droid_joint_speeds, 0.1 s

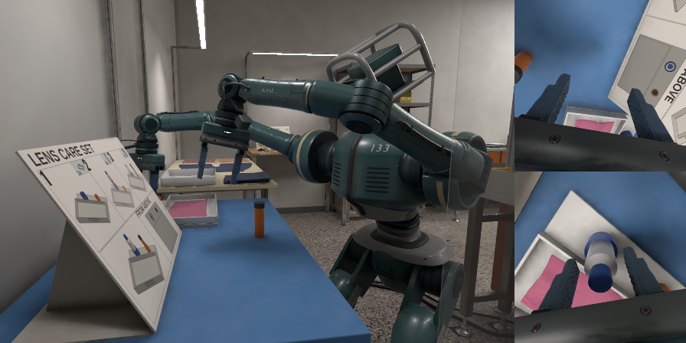R joints -55 133 45 60 121 -82 -21, 560 -439 90, 9 3 -100, 41 -91 1, 54. L joints 118 -12 -93 56 108 -90 137, 480 -139 173, 21 -6 -97, 90 -36 22, 69. Torso joints 260. Base. Camera 844 509 296, -59 -79 -15, -80 60 -1

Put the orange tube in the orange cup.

[0.20, 0.20, 0.08, -0.37, 0.09, -0.43, -0.11, 0.51, 0.00, 0.00, 0.00, 0.00, 0.00, 0.00, 0.00, 0.37, 0.000, 0.000, 0.000, 0.00]
